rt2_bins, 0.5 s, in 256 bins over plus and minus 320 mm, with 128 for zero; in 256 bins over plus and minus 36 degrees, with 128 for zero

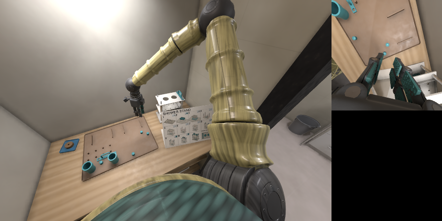R 698 -231 263, 1 -1 -100, 64 -77 1, 28. Base. Head -36 43. Camera 118 -49 828, 59 -42 -68, -58 -81 0

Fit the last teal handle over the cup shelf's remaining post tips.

0 124 187 115 128 128 212 191 128 128 128 128 128
